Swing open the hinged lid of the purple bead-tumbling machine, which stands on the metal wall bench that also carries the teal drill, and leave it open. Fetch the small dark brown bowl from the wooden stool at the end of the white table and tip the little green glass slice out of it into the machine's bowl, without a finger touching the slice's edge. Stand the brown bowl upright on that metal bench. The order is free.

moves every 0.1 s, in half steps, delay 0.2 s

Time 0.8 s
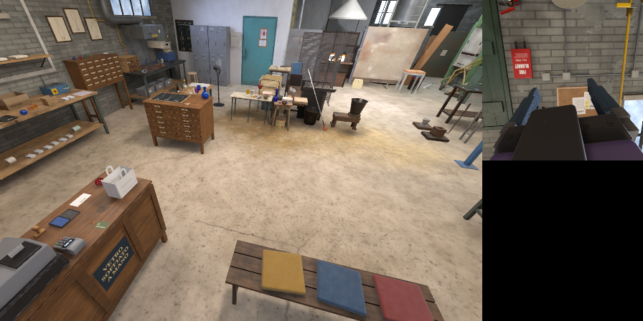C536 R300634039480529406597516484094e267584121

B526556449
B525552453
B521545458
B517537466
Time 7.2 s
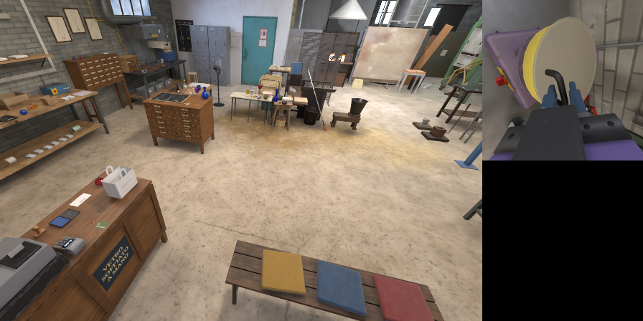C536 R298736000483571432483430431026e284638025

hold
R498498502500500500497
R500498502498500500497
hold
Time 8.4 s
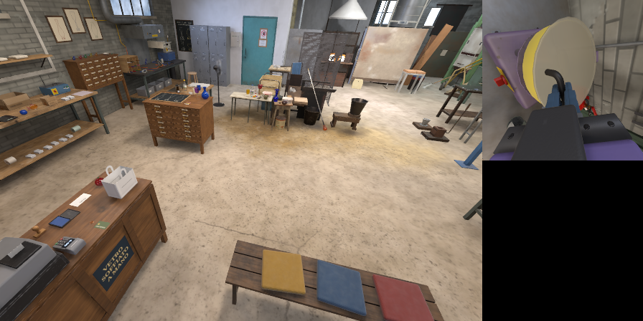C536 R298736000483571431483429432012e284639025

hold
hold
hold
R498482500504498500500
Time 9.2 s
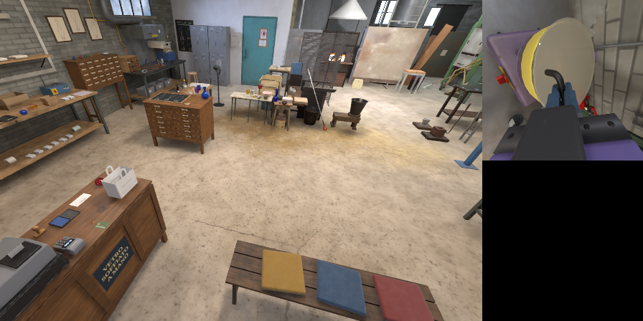C536 R298732000484574434482432429011e285634026

R489432474510498498500e552430510
R489438472510500498500e546444506
R491442468506500498500e512462502
R491448466506498498500e470478497
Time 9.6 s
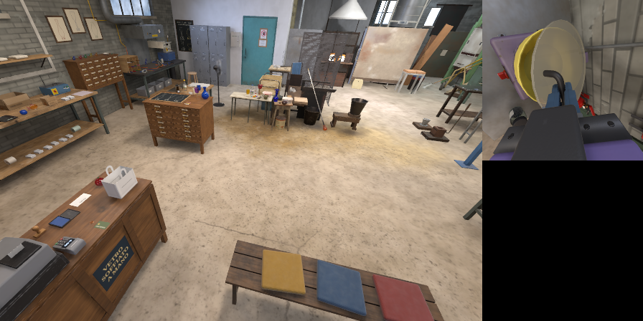C536 R297719000485580442480440423011e294618030

R489448464508498498500e448488494
R486448455510498498500e450494488
R482442445512498498500e465498479
R480446439514498497500e487500469
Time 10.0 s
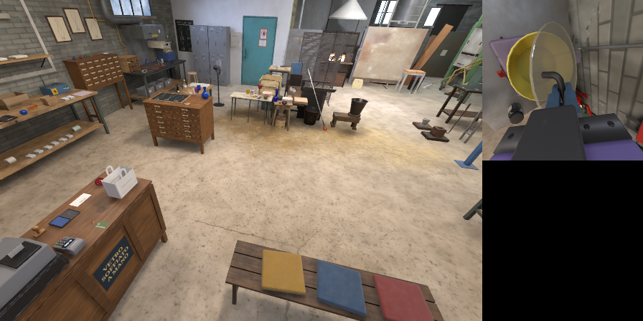C536 R295708000486584447479446419011e289612030

R479452437514498497500e506502462
R479460437512498496500
R479466437510498496500
R478472441508498496500
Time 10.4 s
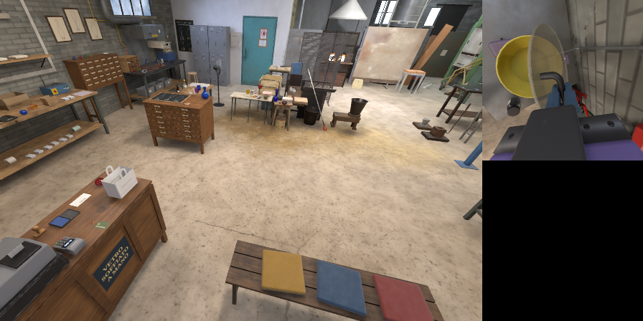C536 R292697000489590458478457413011e286612023

R478478441508498498500e534520439
R480482443508498498500e529524433
R480488451508498498500e523540435
R484490453506498498500e518554439
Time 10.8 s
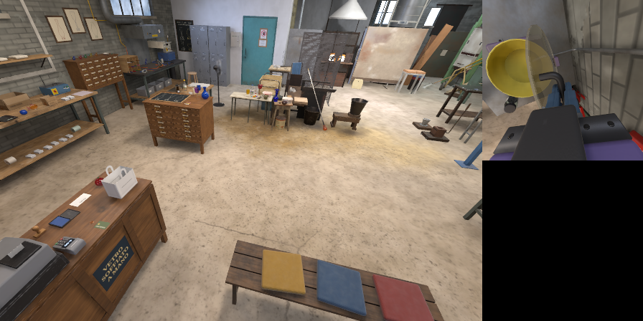C536 R289691000491594466477465409011e292616012

R487494465504498498500e510550448
R491498478504498498509e504544460
R494498490
hold
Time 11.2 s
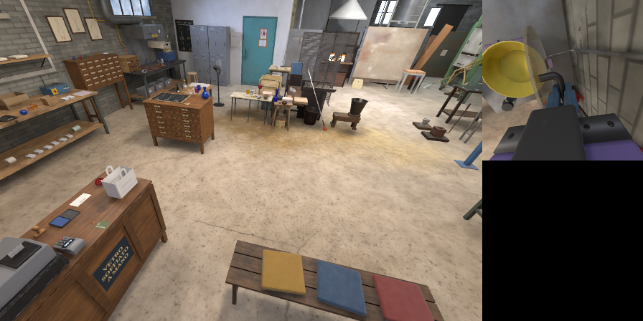C536 R286690000492595471476470408013e296625000

hold
hold
R500474510498500500500
R501444518496500500500
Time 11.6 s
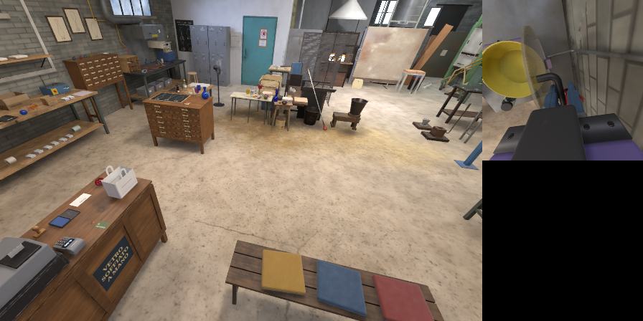C536 R286690000493596472477471407020e296627000

R505428526494500502500
R503434530492500502500
R503458532490500502500
R503484532488502504500
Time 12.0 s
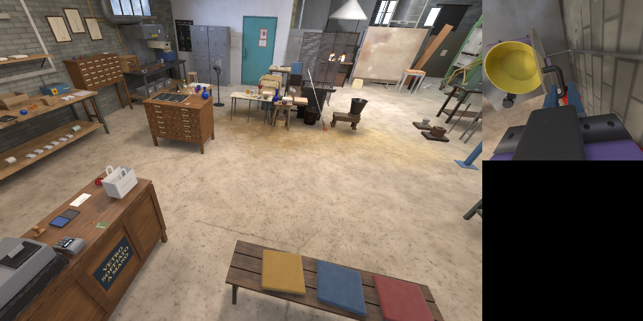C536 R287679000492594468477467408020e296619002

R507498534488500504500
R507502534486500503500
R507506536482500503500
R509512536482500503500e488484548
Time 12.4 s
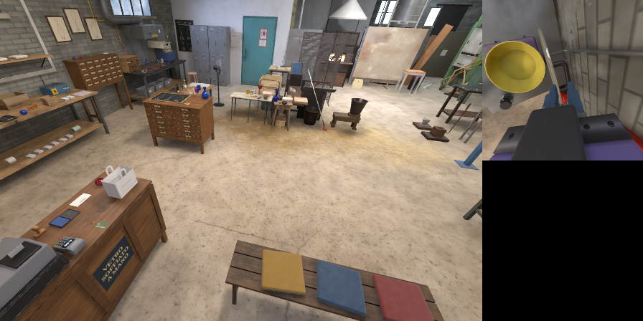C536 R289677000489591459478458412020e293607013

R509514534480498505500
R507530518478498505500
R500542502476500505500
R495542484478500505500
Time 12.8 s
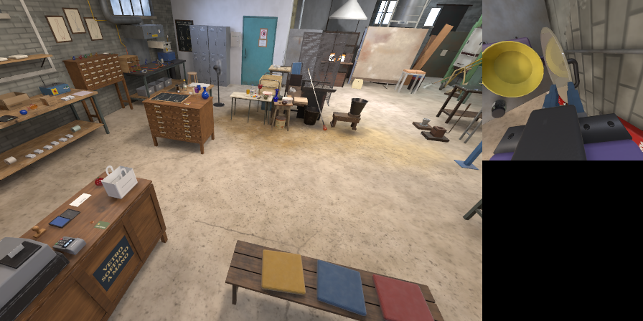C536 R290680000486583445480444420020e292602025

R489528468482498503500
R486512457488498502500
R484498447490500502500
R484492447
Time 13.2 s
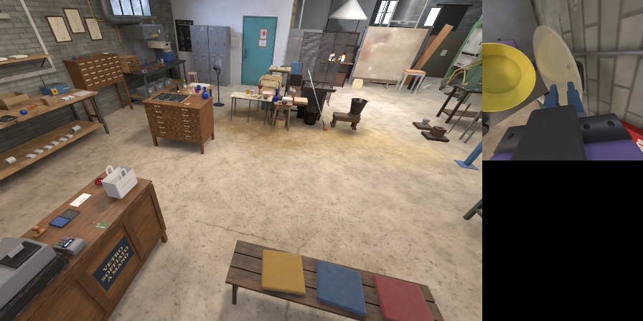C536 R289688000483573434483432429020e298607025

R486494451
R486496457
R487496463
R491494478
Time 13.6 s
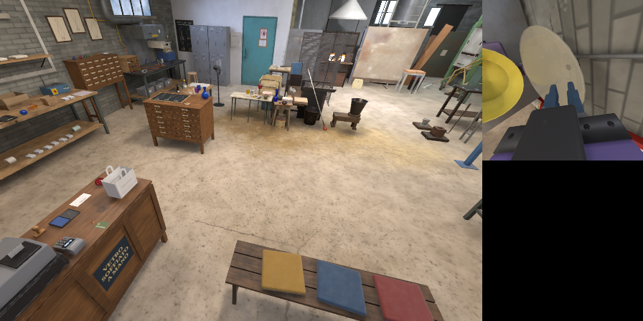C536 R287688000483571432483430431020e295611017

hold
R496498502
hold
R500498504500500500503
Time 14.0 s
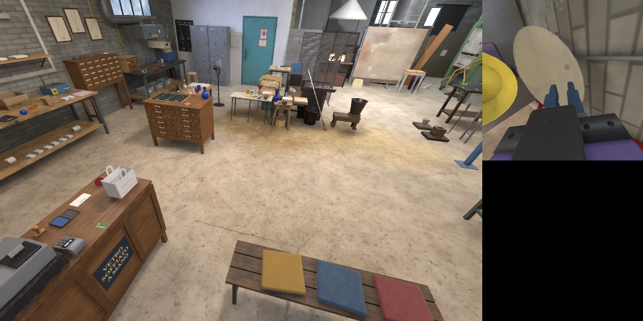C536 R285688000483571432483429431020e294614014

R507494528
R514488559498500498505
R511482580498502496500
R502482590500506492500
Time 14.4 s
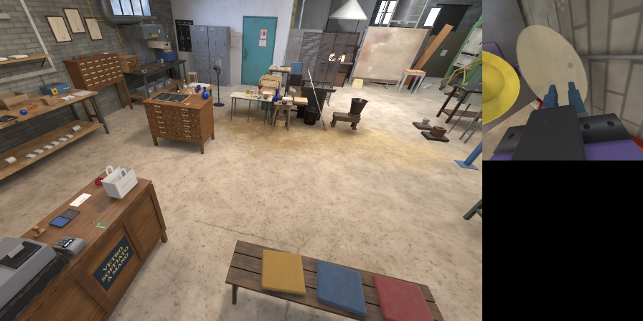C536 R286688000483571432483429431027e295613015

R492484588499512486500
R481482583497516480503
R469484585497520476500
R463484585497522474500
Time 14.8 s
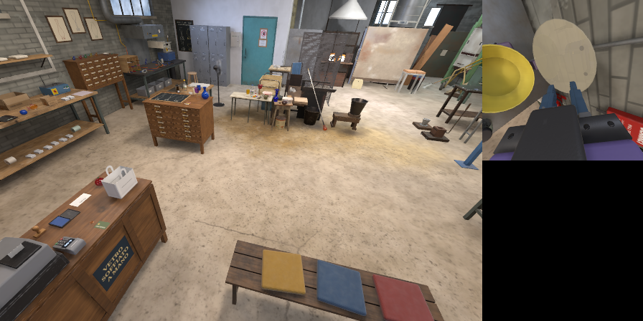C536 R286685000483570431473429434031e298605029

R461482582497524472500
R459486582497524470503
R459482580497524472500
R459486584497524472500
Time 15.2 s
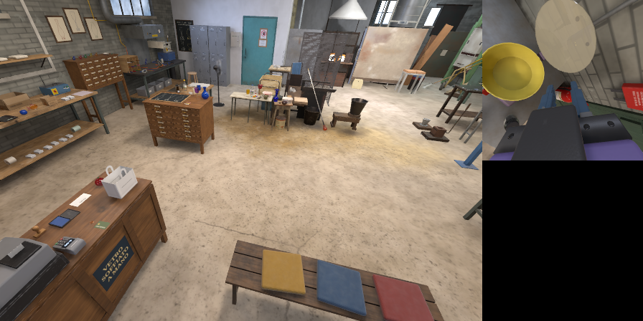C536 R278682000485571431450435444034e294598044

R459482584497524472500
R459486582497524472503
R461482572495522474500
R469488565497520478500
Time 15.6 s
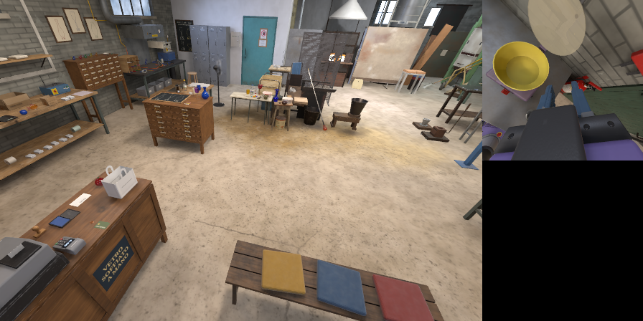C536 R269679000487572431428446457037e284593059

R480488537499512486500
R493494514
hold
hold
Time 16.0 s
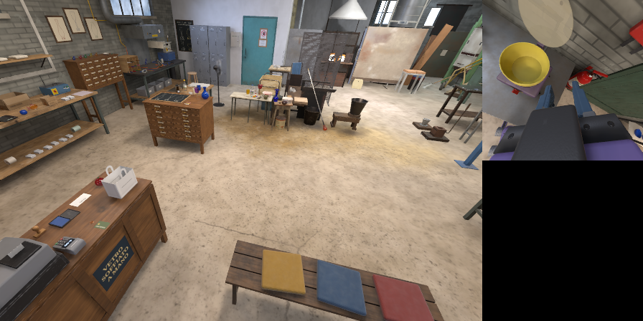C536 R263677000489572431417455467037e277591072

hold
hold
R500496502
hold
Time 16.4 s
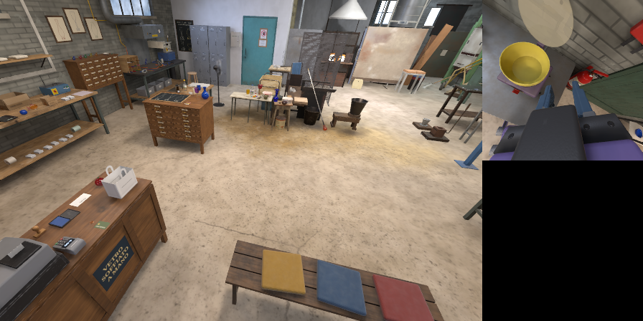C536 R263678000489572431417456467037e276591072

R502496504
hold
hold
hold
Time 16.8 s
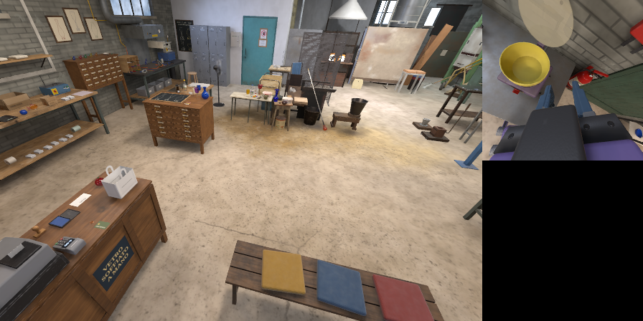C536 R263677000489572431417456467037e276591072

B499501503
B497502511
B495504524
B492505539
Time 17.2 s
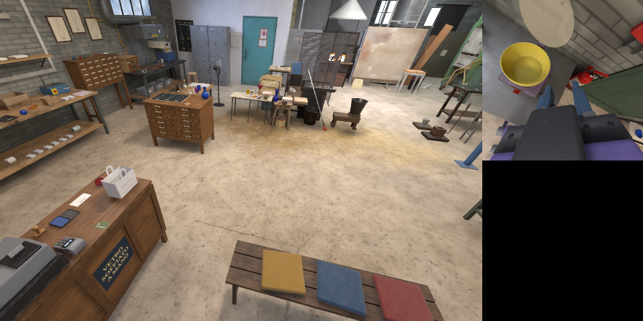C536 R264678000490572431417456466037e276591073

B488507551
B486508560
B485509568
B484509572
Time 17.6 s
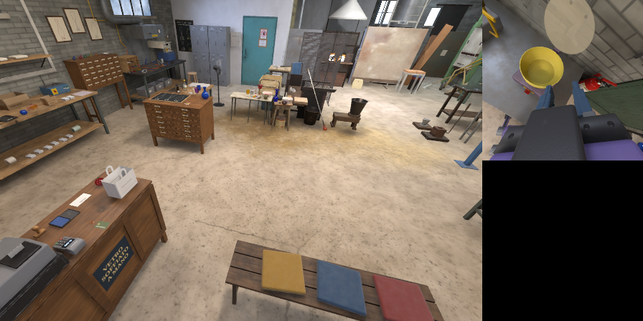C536 R283678000499572431422456456037e283591075

B482509574
B483509574
B484508570
B485508563
